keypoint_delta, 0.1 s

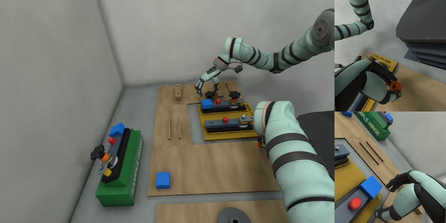R 129 425 670, 0 100 0, -100 0 -6, 49, tips 12 8 104, 20 70 105, 5 70 105. L 248 448 381, 1 100 -1, -35 -1 -94, 17, tips 13 -24 104, 20 -53 106, 5 -54 105. Base. Camera 501, -7 60 79, 99 11 0

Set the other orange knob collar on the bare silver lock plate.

R514510547505499508497499495t499500500i500500500m500501499 L493476561508501516491500490t501486496i499508498m500505498 B500500500
